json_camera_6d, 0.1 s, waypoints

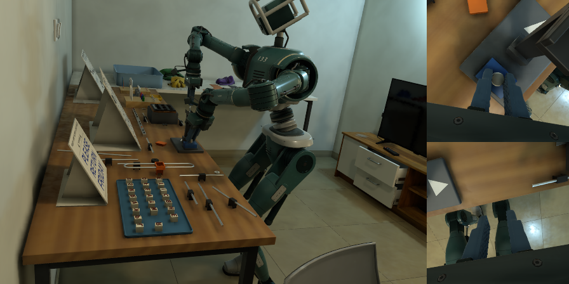R -107 -185 1740, -11 94 31, -29 -33 90, 25. L -91 -16 1541, -41 74 53, 67 -15 73, 17. Base. Camera 509, 11 -95 -30
{"right": {"position": [-0.107, -0.185, 1.740], "rotation": [-0.950, -0.014, -0.311, -0.289, -0.328, 0.899], "gripper": 0.025}, "left": {"position": [-0.091, -0.016, 1.541], "rotation": [-0.622, -0.651, 0.436, 0.669, -0.153, 0.727], "gripper": 0.017}, "base": [0.000, 0.000, 0.000]}

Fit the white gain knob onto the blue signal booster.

{"right": {"position": [-0.107, -0.185, 1.739], "rotation": [-0.949, -0.021, -0.313, -0.290, -0.326, 0.900], "gripper": 0.025}, "left": {"position": [-0.092, -0.012, 1.542], "rotation": [-0.615, -0.654, 0.440, 0.676, -0.149, 0.722], "gripper": 0.000}, "base": [0.000, 0.000, 0.000]}
